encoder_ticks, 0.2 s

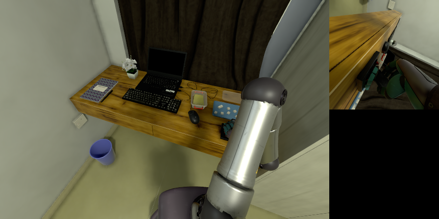R joints 25 51 -34 122 -65 -95 -58, 469 -229 62, 90 -32 -29, 34 94 0, 36, tips 15 21 124, 21 72 125, 4 72 126, -13 68 122, -28 68 110. Torso joints 560. Base. Camera 21 153 695, 68 1 -74, 1 -100 0
2332,2626,1663,3434,1306,970,1387,36,15,21,124,21,72,125,4,72,126,-13,68,122,-28,68,110,560,0,0,2048

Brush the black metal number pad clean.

2324,2616,1665,3414,1311,989,1413,21,18,60,109,20,50,118,4,59,120,-12,63,121,-28,68,110,560,0,0,2048
